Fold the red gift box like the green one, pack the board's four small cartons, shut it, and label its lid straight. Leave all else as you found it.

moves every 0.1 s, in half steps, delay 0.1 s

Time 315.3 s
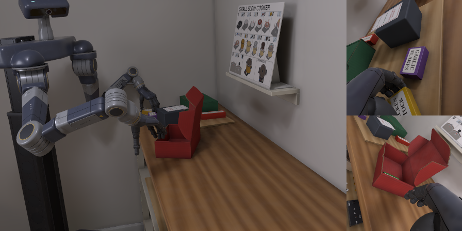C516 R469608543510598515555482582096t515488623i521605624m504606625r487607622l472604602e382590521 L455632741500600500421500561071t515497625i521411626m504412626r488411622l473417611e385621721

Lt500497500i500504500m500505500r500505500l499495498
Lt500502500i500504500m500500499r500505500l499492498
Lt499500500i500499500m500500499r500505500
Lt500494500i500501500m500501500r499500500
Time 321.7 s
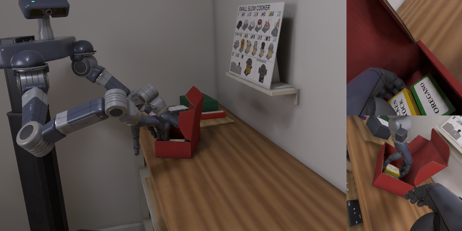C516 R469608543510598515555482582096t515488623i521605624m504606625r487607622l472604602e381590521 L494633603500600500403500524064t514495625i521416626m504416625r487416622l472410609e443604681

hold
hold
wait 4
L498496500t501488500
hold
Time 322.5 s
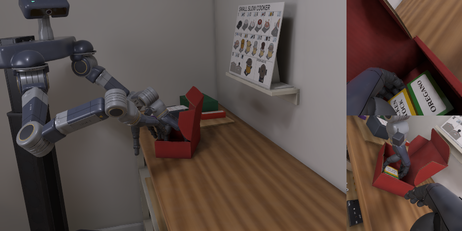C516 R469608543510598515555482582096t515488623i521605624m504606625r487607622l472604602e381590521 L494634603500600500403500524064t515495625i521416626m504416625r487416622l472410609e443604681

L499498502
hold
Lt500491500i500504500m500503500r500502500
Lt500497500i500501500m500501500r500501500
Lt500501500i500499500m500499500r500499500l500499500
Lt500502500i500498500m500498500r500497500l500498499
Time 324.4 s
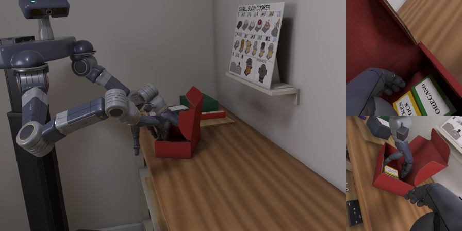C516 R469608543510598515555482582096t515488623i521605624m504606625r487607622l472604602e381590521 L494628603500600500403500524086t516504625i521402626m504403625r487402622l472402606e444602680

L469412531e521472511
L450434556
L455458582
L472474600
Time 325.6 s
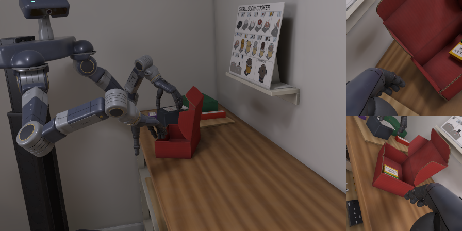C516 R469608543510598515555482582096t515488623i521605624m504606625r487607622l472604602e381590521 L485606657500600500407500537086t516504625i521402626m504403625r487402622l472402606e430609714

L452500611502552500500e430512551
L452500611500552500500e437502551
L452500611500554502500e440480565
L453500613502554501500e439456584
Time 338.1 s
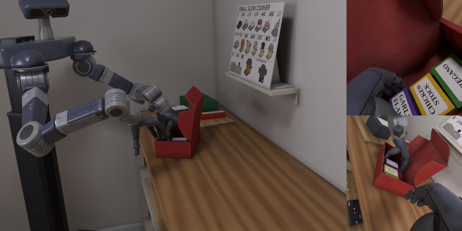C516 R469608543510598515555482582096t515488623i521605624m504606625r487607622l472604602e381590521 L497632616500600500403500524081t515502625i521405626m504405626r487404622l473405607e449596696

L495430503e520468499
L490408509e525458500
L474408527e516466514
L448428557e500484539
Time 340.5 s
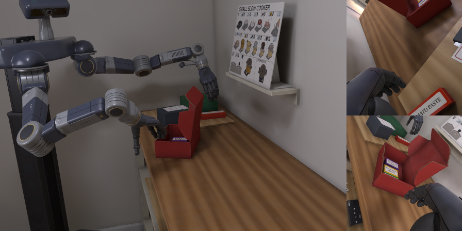C516 R469608543510598515555482582096t515488623i521605624m504606625r487607622l472604602e381590521 L538605702519597517486485598081t515502625i521405626m504405626r487404622l473405607e453564720

hold
L502532501t500494500i500505500m500506500r500507500l500506502
L507566504t500489500i500510500m500511500r500512500l500510502
L507578502500498500500t500489500i500510500m500511500l499506502
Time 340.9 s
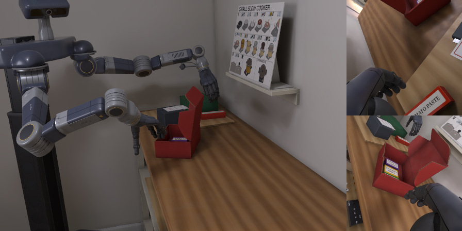C516 R468608543510598515555482582096t515488623i521605624m504606625r487607622l472604602e381590521 L539612702518597518486485598070t515496625i521410626m504411626r487411622l474413610e454566717

L506570500t500497500i500503500m500505500r500505500l499502500
L502564501t500497500i500503500m500502500r500502500l499498499
L498556500i500501500l499498498
L496542501t500499500l499495498
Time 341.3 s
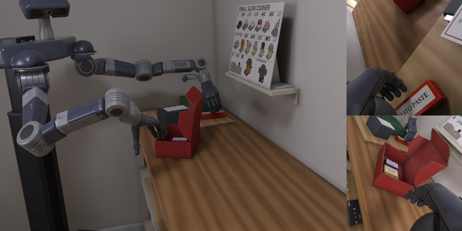C516 R469608543510598515555482582096t515488623i521605624m504606625r487607622l472604602e381590521 L540625702518597518485485598060t515491625i521415626m504416626r487416622l473417611e455570714

L496526499t500498500m500501500l499498498
L496512499t500494499i500503499m500502499
Lt500499500i500500499m500501500l500501500
Lt500501500i500501500m500499500
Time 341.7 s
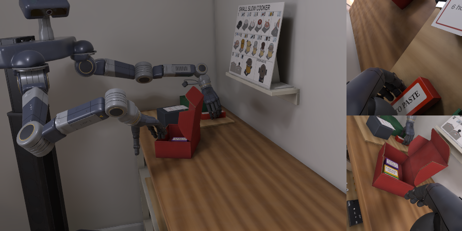C516 R469608543510598515555482582096t515488623i521605624m504606625r487607622l472604602e381590521 L540631702518597518485485598054t515487624i521418625m504418625r487416622l472414609e455572712

Li500499500m500499500
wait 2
L494496500
L493496498
hold
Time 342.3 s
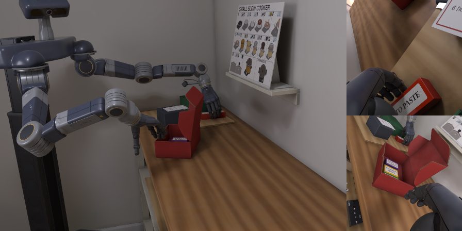C516 R469608543510598515555482582096t515488623i521605624m504606625r487607622l472604602e381590521 L540630702518597518485485598057t515489624i521417625m504417625r487416622l472415609e455572712

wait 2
Lt500495500i500505500m500505500r500505500l500505500
hold
Lt500495500i500505500m500505500r500505500l500505500
Lt500496500i500505500m500505500r500505500l500505500
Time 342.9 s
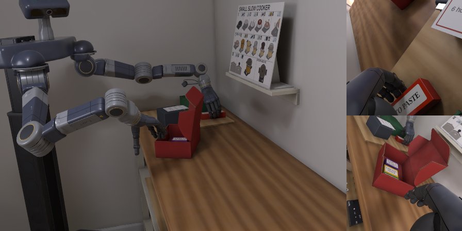C516 R469608543510598515555482582096t515488623i521605624m504606625r487607622l472604602e381590521 L540631702518597518485485598050t515485625i521421625m504421625r487420622l473419609e454573713

Lt500496500i500505500m500505500r500505500l500505500
Lt500496500i500504500m500505500r500505500l500505500
Lt500496500i500504500m500505500r500505500l500505500
Lt500496500i500504500m500505500r500505500l500505500
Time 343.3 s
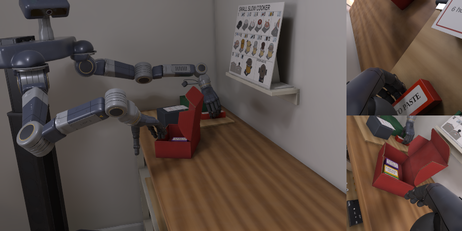C516 R469608543510598515555482582096t515488623i521605624m504606625r487607622l472604602e381590521 L540630702518597518485485598040t515481625i521426625m504426625r487426622l473425609e454573713

Lt500499500i500499500m500501500r500505500l500504500
Lt500495499i500501500m500501499
Lt500490498i500503499m500501499r500501500
Lt500487497i500506499m500503499r500502499
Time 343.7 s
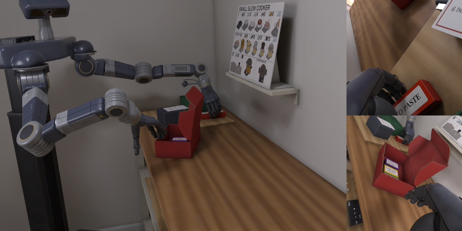C516 R469608543510598515555482582096t515488623i521605624m504606625r487607622l472604602e381590521 L540630702518597518485485598038t516481625i521427625m504428626r487430622l473430609e454573713

Li500505499
Li500506499m500505499l500501500
hold
Lt499489498m500504499
Lr501502500l500501500
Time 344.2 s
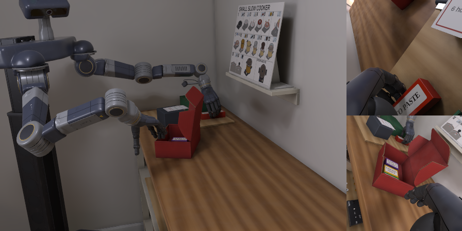C516 R469608543510598515555482582096t515488623i521605624m504606625r487607622l472604602e381590521 L540631702518597518485485598035t516479624i521428625m504429625r487430622l473431609e454573713

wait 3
L496494499
L496486499
L496468501e500482508
L496440501
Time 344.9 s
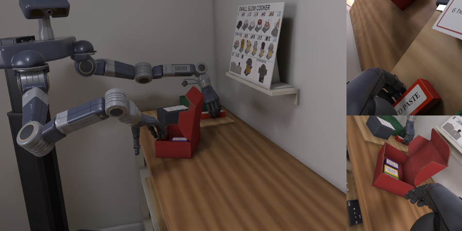C516 R469608543510598515555482582096t515488623i521605624m504606625r487607622l472604602e381590521 L540630702518597518485485598035t516479624i521428625m504429625r488430622l473431609e454572713

L493416498500498500500
L487404491500494500500
L476420479498486499500
L462452466496478499500
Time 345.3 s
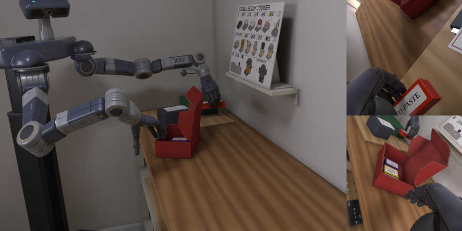C516 R469608543510598515555482582096t515488623i521605624m504606625r487607622l472604602e381590521 L539611701518597519482485597035t516479624i521428625m504429625r488430622l473431609e452568721

L454480458494472500500
L448488449494466500500e464538538
L438492435494458500500e461538535
L427496426491452498500e462540528
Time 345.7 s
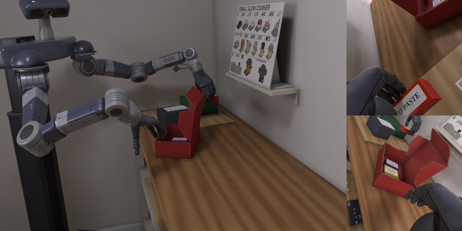C516 R469608543510598515555482582096t515488623i521605624m504606625r487607622l472604602e381590521 L530607693515597519463488592035t516479624i521428625m504429625r488430622l473431609e445575729

L417496418489448499500e466540519
L411494411489444499500e479534505
L411496409489440499500e494526491
L411496409489440499500
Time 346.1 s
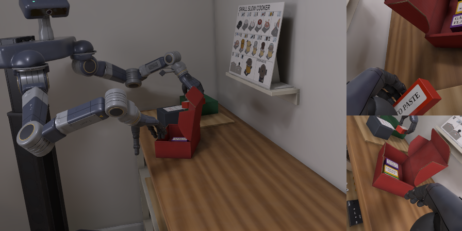C516 R469608543510598515555482582096t515488623i521605624m504606625r487607622l472604602e381590521 L513607675509598517431494572035t516479624i521428625m504429625r488430622l473431609e437583733

L412496407489442499500
L418498405489446499500
L431498400494458500500e554498422
L448500392500472500500e562484404
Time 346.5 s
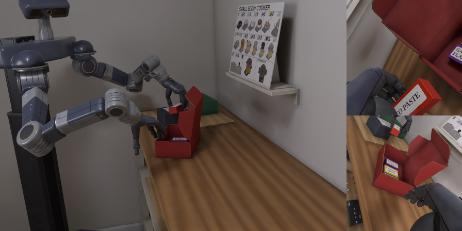C516 R469608543510598515555482582096t515488623i521605624m504606625r487607622l472604602e382590521 L492607652504599512406500533035t516479624i521428625m504429625r488430622l473432609e445587720

L462502384506486499500e560478388
L473504379510496498500e552474379
L481504379510500499500t498489498r500503499e540470374
L488502381509500504500e526470376
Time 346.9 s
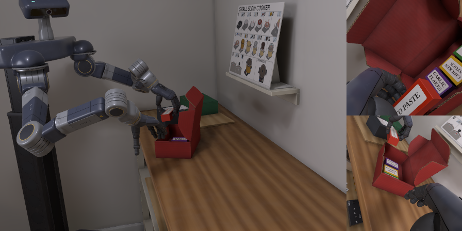C516 R469608543510598515555482582096t515488623i521605624m504606625r487607622l472604602e381590521 L486607630504599516403500524035t516479624i521428625m504429625r488430622l473432609e454583702

L512502394508500515500e514468385
L533502411508502525500e505464398
L528502447505502519500e500474436
hold
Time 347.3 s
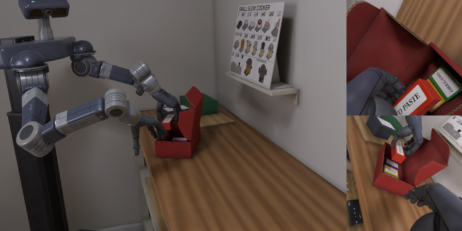C516 R468608543510598515555482582096t515488623i521605624m504606625r487607622l472604602e381590521 L488608606494597524404488524035t515479624i521428625m504429625r487430622l473432609e458576676

L501498504498500500500
hold
hold
L498498500
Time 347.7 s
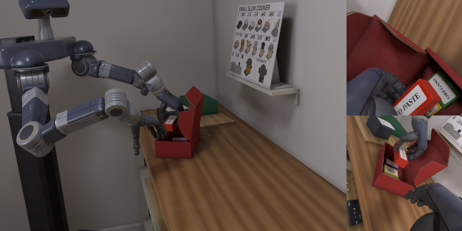C516 R469608543510598515555482582096t515488623i521605624m504606625r487607622l472604602e381590521 L489608604490596525404484523035t515479624i521428625m504429625r487430622l473432609e458575673

hold
L499498502
L499498504
hold
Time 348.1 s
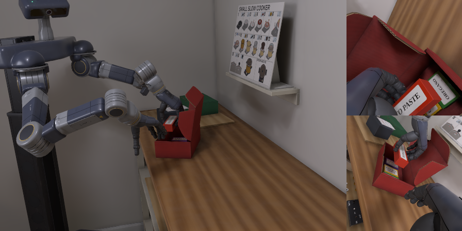C516 R469608543510598515555482582096t515488623i521605624m504606625r487607622l472604602e381590521 L489609604490596524404484524035t515479624i521428625m504429625r487430622l473432609e458575673

hold
L499498502
hold
L502514501
L507546496
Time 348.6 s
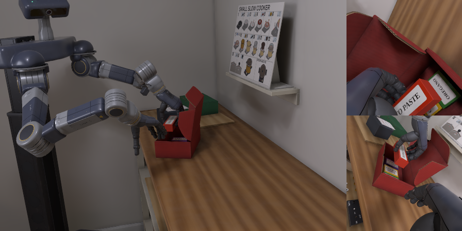C516 R469608543510598515555482582096t515488623i521605624m504606625r487607622l472604602e381590521 L489609604490597524404485524035t515479624i521428625m504429625r487430622l473432609e458575673

L509568496500498500500
L507570496
L504556499
L500534502
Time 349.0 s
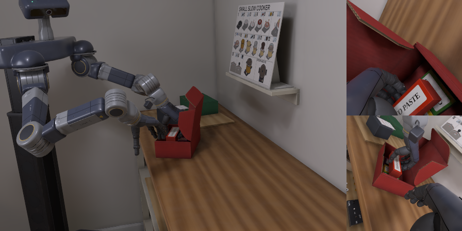C516 R469608543510598515555482582096t515488623i521605624m504606625r487607622l472604602e381590521 L491623602490596525404484523035t515479624i521428625m504429625r487430622l473432609e456581673

L499516504
L499504504t500489498m501504499
hold
hold
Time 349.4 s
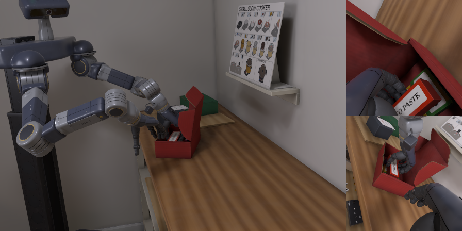C516 R469608543510598515555482582096t515488623i521605624m504606625r487607622l472604602e381590521 L491627603490596524404484523035t515479624i521428625m504429625r487430622l473432609e455584673

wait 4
Lt500494499i500503499m500502499r500501499
Lt500499500i500501500m500501500r500501500
Lt500501500i500499500m500499500r500499500l500498500
Lt500502500i500497500m500497500r500497500l500497500
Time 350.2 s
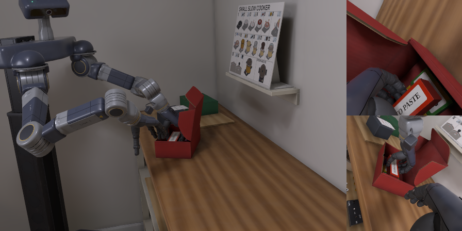C516 R469608543510598515555482582096t515488623i521605624m504606625r487607622l472604602e381590521 L492627603490596524404484523036t516480624i521428625m505428625r487430622l473432609e455583673

Lt500503500i500496500m500496500r500496500l500495500
Lt500507500i500493500m500492500r500490500l500490500
Lt499514500i500486500m500485500r500486501l500483500
Lt499520500i500480500m500479500r500478500l500479498
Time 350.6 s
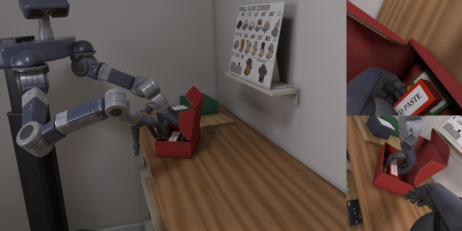C516 R469608543510598515555482582096t515488623i521605624m504606625r487607622l472604602e381590521 L491627603490597524404484523045t516484624i521423625m505424625r487425622l473425609e455583673

Lt500524499i500476499m500478500r500478500l500480494
Lm500482500r500483499
Lt500511498r500491499l500491496
Lt500506498r500494499l500496498
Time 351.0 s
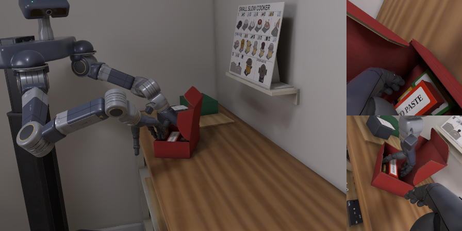C516 R469608543510598515555482582096t515488623i521605624m504606625r487607622l472604602e381590521 L492627603490596524404484523096t515508624i521396625m504398626r487399622l472401605e455583673

Lt500504499
Lt500505498l500499499
Lm499499499
Lt500506498l500499500
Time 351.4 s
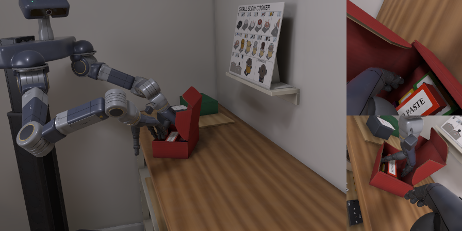C516 R469608543510598515555482582096t515488623i521605624m504606625r487607622l472604602e381590521 L492627603490597524404485523096t515510624i521394624m504394626r487393621l472396602e455583673

Ll500501501
Lt500507498l500501501
Ll500499500
Lm500498499
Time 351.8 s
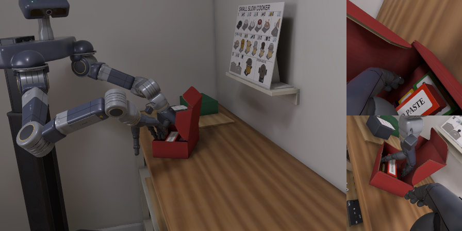C516 R469608543510598515555482582096t515488623i521605624m504606625r487607622l472604602e381590521 L492627603490596524404484523096t515511623i521394624m504395625r487393621l472396603e455583673

Lt501507498
hold
Lm500497499
hold
hold
Lt500507497
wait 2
Lt500507497m500497500
